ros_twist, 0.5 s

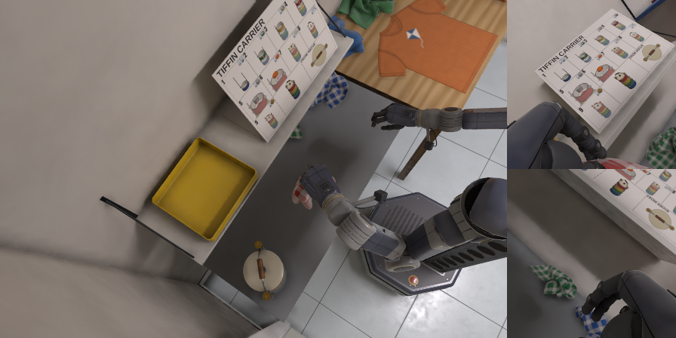R 400 -100 189, 49 13 -86, 84 23 50, 26, tips 15 26 124, 24 67 125, 6 67 125, -10 40 66, -21 39 59. L 456 277 475, 42 -20 -89, -78 42 -46, 0, tips 14 -36 125, 24 -49 125, 9 -51 125, -10 -43 56, -22 -42 51. Base. Camera 296 580 1484, 29 -21 -93, -82 -56 -13

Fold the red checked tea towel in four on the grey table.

right_twist: {linear: {x: 0.000, y: 0.001, z: 0.000}, angular: {x: 0.00, y: 0.00, z: 0.00}}
right_gripper: {position: 0.026}
right_thumb: {thumb_x: 0.000, thumb_y: 0.000, thumb_z: 0.000}
right_index: {index_x: 0.000, index_y: 0.000, index_z: 0.000}
right_middle: {middle_x: 0.000, middle_y: 0.000, middle_z: 0.000}
right_ring: {ring_x: 0.000, ring_y: 0.000, ring_z: 0.000}
right_little: {little_x: 0.000, little_y: 0.000, little_z: 0.000}
left_twist: {linear: {x: 0.048, y: 0.120, z: 0.098}, angular: {x: -0.06, y: -0.10, z: 0.39}}
left_gripper: {position: 0.000}
left_thumb: {thumb_x: 0.000, thumb_y: 0.000, thumb_z: 0.000}
left_index: {index_x: 0.000, index_y: 0.000, index_z: 0.000}
left_middle: {middle_x: 0.000, middle_y: 0.000, middle_z: 0.000}
left_ring: {ring_x: 0.000, ring_y: 0.000, ring_z: 0.000}
left_little: {little_x: 0.000, little_y: 0.000, little_z: 0.000}
cmd_vel: {linear: {x: 0.000, y: 0.000}, angular: {z: 0.000}}
